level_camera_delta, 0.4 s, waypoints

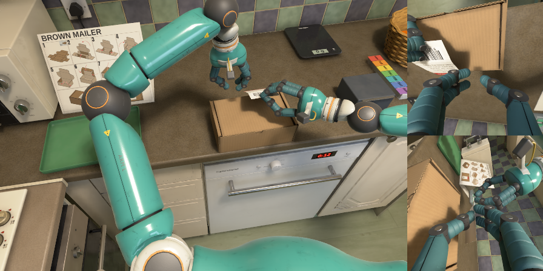R 143 509 528, -85 15 51, -1 -96 27, 0, tips 0 -6 144, 12 5 146, -12 5 145. L 54 509 579, 14 98 15, -99 14 2, 16, tips 0 17 145, 12 -16 146, -12 -15 146. Base. Camera 1617, -4 79 62, 100 5 0

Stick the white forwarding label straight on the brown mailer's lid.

R500500500500499499501t500524485i500478488m500481490 L508499519481480514501t500501500i500499500m500501500 B500500500
